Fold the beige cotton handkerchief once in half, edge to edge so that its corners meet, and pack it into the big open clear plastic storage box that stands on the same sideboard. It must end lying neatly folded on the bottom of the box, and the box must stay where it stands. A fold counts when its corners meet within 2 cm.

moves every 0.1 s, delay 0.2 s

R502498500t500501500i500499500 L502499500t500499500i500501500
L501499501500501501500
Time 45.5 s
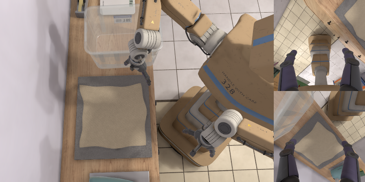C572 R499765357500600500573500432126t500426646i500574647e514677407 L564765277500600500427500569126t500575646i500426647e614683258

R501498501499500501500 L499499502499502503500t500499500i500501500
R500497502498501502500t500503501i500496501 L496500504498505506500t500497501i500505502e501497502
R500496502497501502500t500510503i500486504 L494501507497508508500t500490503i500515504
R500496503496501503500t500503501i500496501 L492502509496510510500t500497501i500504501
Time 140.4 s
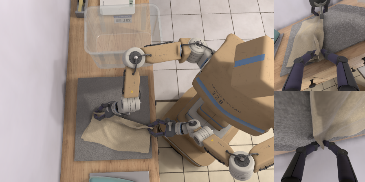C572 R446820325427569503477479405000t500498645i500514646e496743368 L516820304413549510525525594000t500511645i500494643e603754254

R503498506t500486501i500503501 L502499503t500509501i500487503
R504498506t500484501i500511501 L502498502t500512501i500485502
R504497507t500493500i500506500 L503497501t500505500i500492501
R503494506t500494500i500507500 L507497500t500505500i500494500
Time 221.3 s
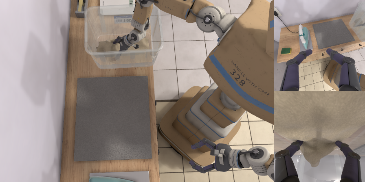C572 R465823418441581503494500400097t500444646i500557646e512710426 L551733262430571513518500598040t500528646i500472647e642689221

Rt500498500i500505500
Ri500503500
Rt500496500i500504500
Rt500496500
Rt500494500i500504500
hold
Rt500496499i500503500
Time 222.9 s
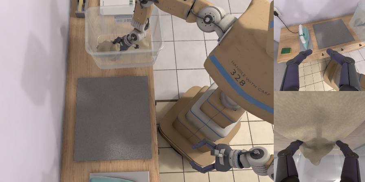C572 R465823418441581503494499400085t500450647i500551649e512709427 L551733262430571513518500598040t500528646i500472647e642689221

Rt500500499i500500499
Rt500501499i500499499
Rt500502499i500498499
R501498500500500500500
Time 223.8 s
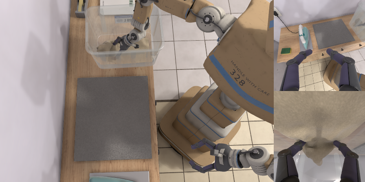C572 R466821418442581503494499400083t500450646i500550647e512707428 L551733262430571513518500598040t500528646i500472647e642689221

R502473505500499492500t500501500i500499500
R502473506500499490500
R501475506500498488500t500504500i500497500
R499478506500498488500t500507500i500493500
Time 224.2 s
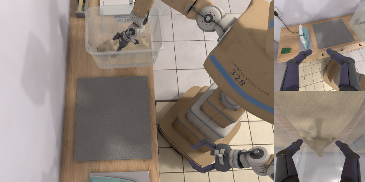C572 R466810420450587503496500400093t500445646i500554647e518697436 L551733262430571513518500598040t500528646i500472647e642689221

R496479506500498488500t500502500i500498500
R494480506500498488500t500502500i500497500
R491481508500499487500i500496500
R488484509500499488500t500502500
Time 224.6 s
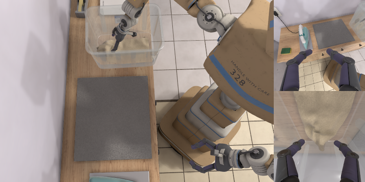C572 R465802422464593501499501400085t500449646i500550647e521692439 L551733262430571513518500598040t500528646i500472647e642689221

R486485509500498488500t500503500i500496500
R485488509501498489500t500504500i500496500
R486491508501499490500
R489494506500499492500t500503500
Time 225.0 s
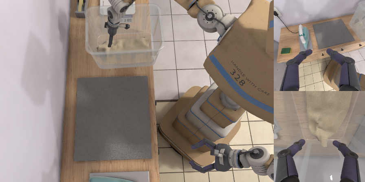C572 R459796426483599500502500400076t500453646i500545647e516695434 L551733262430571513518500598040t500528646i500472647e642689221

R493496503500499495500
Rt500502500
R501497501i500493499
Ri500499500
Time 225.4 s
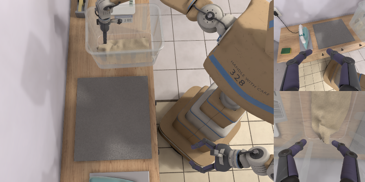C572 R455795428491600499503500400072t500455646i500544647e510700427 L551734262430571513518500598040t500528646i500472647e642689221

hold
Ri500501500
R500500498t500502500
R499501495500500502500t500503500i500498500
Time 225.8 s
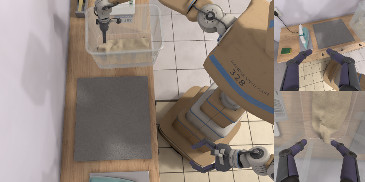C572 R455794428491600500503500400069t500456646i500542647e510700427 L551733262430571513518500598040t500528646i500472647e642689221

R496503491500500504500t500505499i500493499
R493505488499499505500t500503500i500497500
R492508486499499506500t500506499i500491499
R492511486499499506500t500501500i500500501
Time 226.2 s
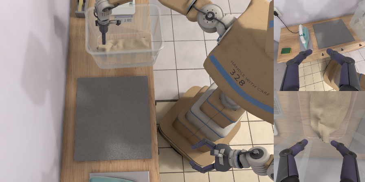C572 R453796425488599500503500400061t500460646i500538646e510700427 L551733262430571513518500598040t500528646i500472647e642689221

R494514489499499506500t500501500i500501500
R495517492500500505500i500502500
R497519495500500504500
R499519497500500503500
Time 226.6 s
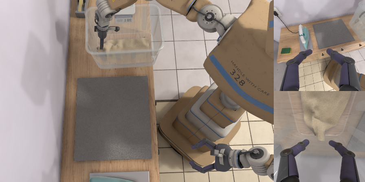C572 R449802420480598498505499400057t500463646i500536647e509703425 L551734262430571513518500598040t500528646i500472647e642689221

R499518499
R500518500i500499500
R500513501500500501500t500501500
R501508500
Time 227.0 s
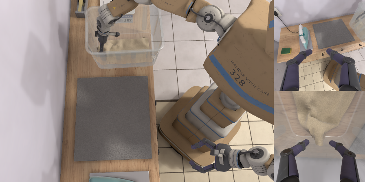C572 R447811419477597499504499400057t500463646i500536646e508708421 L551733262430571513518500598040t500528646i500472647e642689221

R502503500500500501500
hold
hold
hold
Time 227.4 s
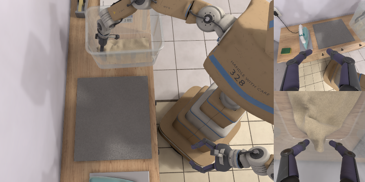C572 R447815419476597498504499400056t500463646i500536646e508710420 L551733262430571513518500598040t500528646i500472647e642689221

R501498500
R501498501t500505499i500492499
Rt500504500i500496500
R501498501t500509499i500488498
R501498502t500503501i500498501
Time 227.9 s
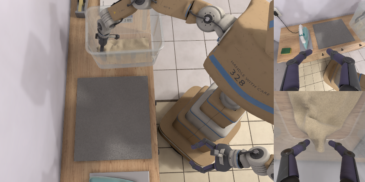C572 R447815419476597498505499400048t500467645i500531646e508710420 L551734262430571513518500598040t500528646i500472647e642689221

R501499502t500507499i500489498
R502500501t500501501i500501501
R502501501t500506499i500492499
R502502501t500501500i500502501
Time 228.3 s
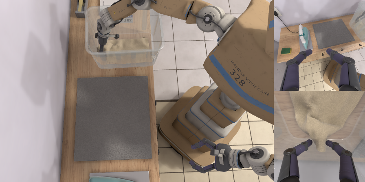C572 R447815420476597498504499400033t500474645i500523645e508711420 L551733262430571513518500598040t500528646i500472647e642689221

R502502502t500504499i500493499
R501502502t500501501i500501501
R501502502500499501500t500504499i500493498
R501502502t500502501i500500501
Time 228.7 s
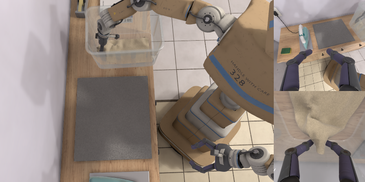C572 R446817421476597498505499400027t500477645i500521646e507713419 L551733262430571513518500598040t500528646i500472647e642689221

R502502502t500505499i500492498
R502502502t500502501i500500501
R501502503t500506498i500491497
R501502503t500502501i500500502
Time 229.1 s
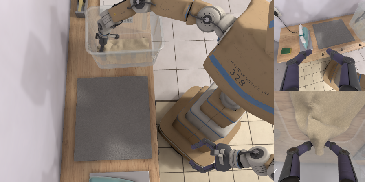C572 R446819421476597498505499400019t500481645i500516645e507714418 L551733262430571513518500598040t500528646i500472647e642689221

R501503503t500508498i500490497
R502503502t500518492i500475488
R501502502t500526486i500464478
R501500502t500517492i500475486
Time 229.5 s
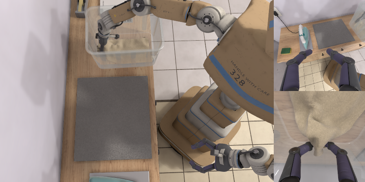C572 R446821423476597498505499400001t500490643i500507643e507717417 L551733262430571513518500598040t500528646i500472647e642689221

R502499501t500513495i500481491
Rt500509497i500486494
Rt500507498i500489496
Rt500504499i500493498
Rt500503499i500496499
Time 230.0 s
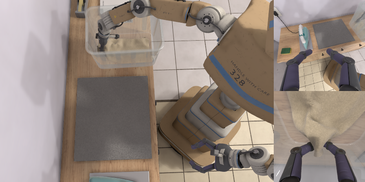C572 R446822423476597498505499400001t500490645i500507644e507717416 L551733262430571513518500598040t500528646i500472647e642689221

Rt500502500i500497500
Rt500501500i500499500
R503497499
Rt500501500i500500501
R502498500
Rt500500501i500501500
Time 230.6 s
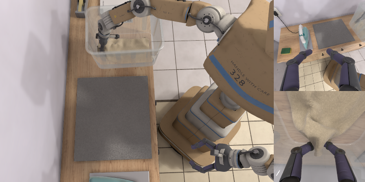C572 R446821423476597498505499400003t500489645i500508645e508717417 L551733262430571513518500598040t500528646i500472647e642689221

Ri500499500
Rt500501500
R502500500i500499500
R502502500
R502504499
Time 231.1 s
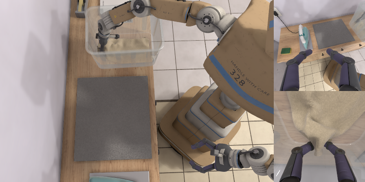C572 R446822423476597498505499400003t500489646i500509646e508718416 L551733262430571513518500598040t500528646i500472647e642689221

R502503500
hold
hold
hold
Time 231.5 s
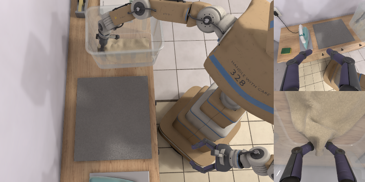C572 R446823423475597498505500400003t500490646i500509646e508719415 L551733262430571513518500598040t500528646i500472647e642689221

R502500499
R502499499t500498500i500502500
R502499499t500495501i500506501
R502498499t500493501i500508501
Rt500493501
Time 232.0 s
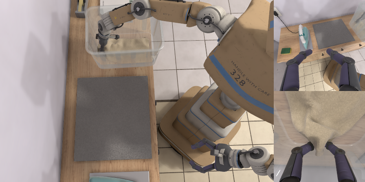C572 R446823423476597498505500400004t500489645i500510646e507719415 L551734262430571513518500598040t500528646i500472647e642689221

Rt500494501i500506501
Ri500505500
Rt500497500
Rt500495500i500505500
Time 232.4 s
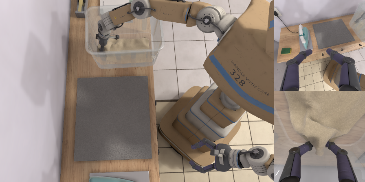C572 R446822423476597498505499400017t500483646i500516647e507719415 L551733262430571513518500598040t500528646i500472647e642689221

R502499499i500504500
R502500499t500494500i500506500
hold
R502499499t500493501i500507501
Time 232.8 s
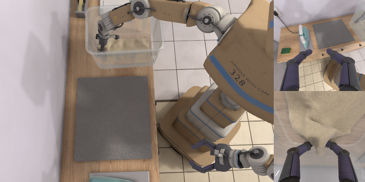C572 R446823423476597498505500400026t500478646i500521646e507719415 L551733262430571513518500598040t500528646i500472647e642689221

R502500499
R502500499t500493501i500507501
R502500499i500506501
Rt500493500i500508500
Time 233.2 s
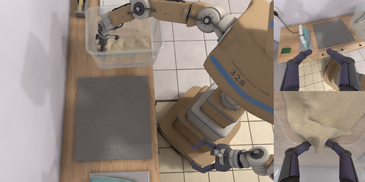C572 R446823422475597498505500400037t500473646i500526646e507719415 L551733262430571513518500598040t500528646i500472647e642689221

R501500498i500507501
Rt500494500i500508501
Ri500505501
Rt500504499i500494499
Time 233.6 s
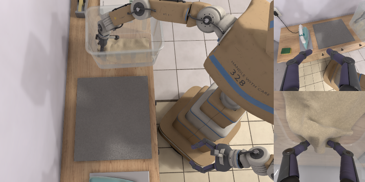C572 R445823422476597498505500400049t500466646i500532646e507719414 L551733262430571513518500598040t500528646i500472647e642689221

Rt500514498i500482496
R502500499t500522495i500470491
Rt500521494i500472490
R502499499t500511497i500486496
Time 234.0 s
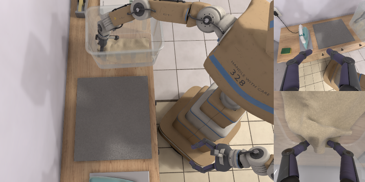C572 R445823422476597498505499400021t500479643i500516643e507720414 L551734262430571513518500598040t500528646i500472647e642689221

Rt500503501i500499502
R503499500t500500502i500504504
R502500500t500498502i500505504
Rt500497502i500505503
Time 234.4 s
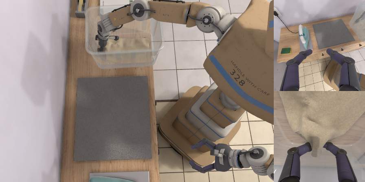C572 R445823422476597498505500400003t500487642i500506641e507720414 L551733262430571513518500598040t500528646i500472647e642689221

R502501499t500497503
R502500499t500496503i500504502
R502498499t500491503i500509503
R502497499t500484503i500517503
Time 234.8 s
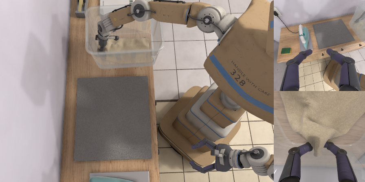C572 R445823422475597499505500400006t500488643i500510644e507720413 L551733262430571513518500598040t500528646i500472647e642689221

Rt500481502i500519502
R502498499t500484501i500517501
Rt500489500i500513500
Rt500493500i500510500
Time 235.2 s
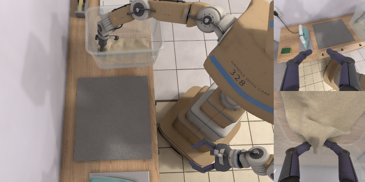C572 R445823422476597498505500400043t500469646i500528646e507719414 L551733262430571513518500598040t500528646i500472647e642689221

R502498500
Rt500496501i500507500
R502499499t500499500i500499500
R502500499t500507499i500489499
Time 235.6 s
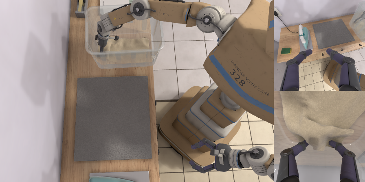C572 R445823422476597498505499400057t500463646i500537646e507719414 L551733262430571513518500598040t500528646i500472647e642689221

Rt500516497i500477495
Rt500522495i500470491
Ri500478494
R502499500t500507500i500492500
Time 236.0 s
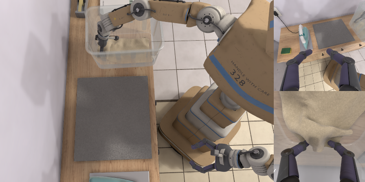C572 R445823421476597498505500400033t500473644i500522644e507720414 L551733262430571513518500598040t500528646i500472647e642689221

Rt500501502i500502504
R502499500t500499503i500505504
R502500499i500504503
Rt500498502i500504502
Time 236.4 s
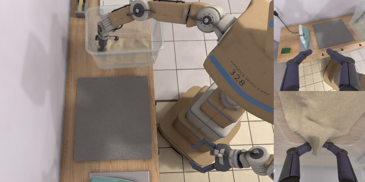C572 R445823422476597498505500400010t500485643i500511643e507720414 L551733262430571513518500598040t500528646i500472647e642689221

Ri500503502
R502500499t500497502i500503502
R502498499t500491502i500509502
R502497499t500483502i500518502
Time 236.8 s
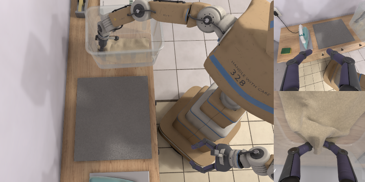C572 R445823421476597498505500400013t500484644i500514645e507720413 L551734262430571513518500598040t500528646i500472647e642689221

Rt500480502i500522502
Rt500483501i500519501
R502498499t500488500i500515500
Rt500492500i500511500
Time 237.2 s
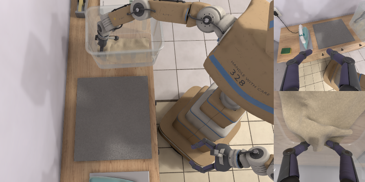C572 R445823421476597498505500400051t500465646i500532646e507719414 L551733262430571513518500598040t500528646i500472647e642689221

hold
Rt500496500i500507500
R502499500t500501500i500499500
Rt500508499i500487499
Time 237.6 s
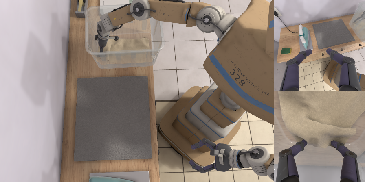C572 R445823421476597498505499400069t500457646i500542646e507719414 L551733262430571513518500598040t500528646i500472647e642689221

R502499499t500517498i500475496
R502500499t500523496i500467492
Ri500478495
Rt500509499i500491499
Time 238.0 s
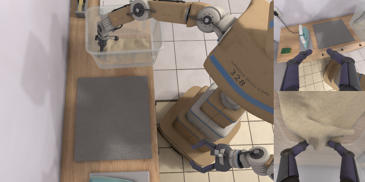C572 R445823421476597498505500400030t500474644i500520643e507720413 L551733262430571513518500598040t500528646i500472647e642689221

R502499500t500503502i500500503
Rt500500503i500504504
R502500500i500504503
hold
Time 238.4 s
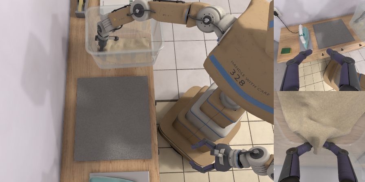C572 R445823421476597498505500400013t500483643i500513643e507720413 L551733262430571513518500598040t500528646i500472647e642689221

hold
Ri500502502
Rt500497502i500503502
hold
hold
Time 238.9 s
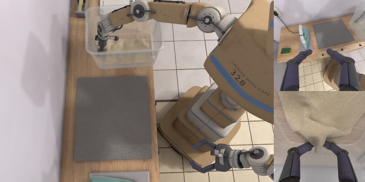C572 R445823421475597499505500400014t500484644i500515645e507720413 L551733262430571513518500598040t500528646i500472647e642689221

hold
R503500498t500493502i500507502
Rt500488502i500512502
R502499499t500486501i500515501
Rt500487501i500514501
Rt500490501i500511500
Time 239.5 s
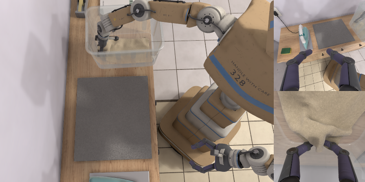C572 R445823421476597498505500400036t500473645i500525646e507720413 L551734262430571513518500598040t500528646i500472647e642689221

Ri500508500
R503499500t500495501
Rt500494501i500506501
R502499500
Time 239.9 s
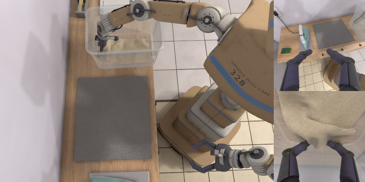C572 R445823421476597498505500400049t500467646i500533646e507720414 L551733262430571513518500598040t500528646i500472647e642689221

R502499499t500494500i500506500
Rt500495500i500505500
R502499499t500494500i500506500
R502498499
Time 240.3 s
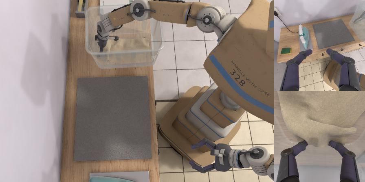C572 R445823421476597498505500400060t500461646i500538646e507719414 L551733262430571513518500598040t500528646i500472647e642689221

R502499499t500495500i500506500
R502499499i500504500
Rt500505500i500493500
Rt500514499i500481498
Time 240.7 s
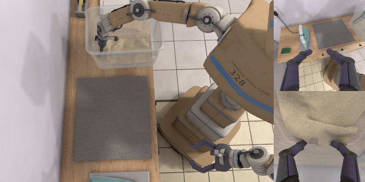C572 R445823420476597498505500400070t500456646i500543646e507719413 L551733262430571513518500598040t500528646i500472647e642689221

Rt500522496i500469493
Rt500522495i500470492
R502499500t500513497i500483495
R502500500t500498501i500503502
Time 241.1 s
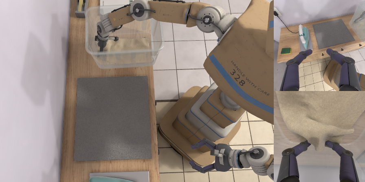C572 R445823420476597498505500400015t500480642i500512640e507720413 L551734262430571513518500598040t500528646i500472647e642689221

Rt500483504i500523506
R503499499t500477504i500530506
Rt500478503i500524503
Rt500483502i500518502
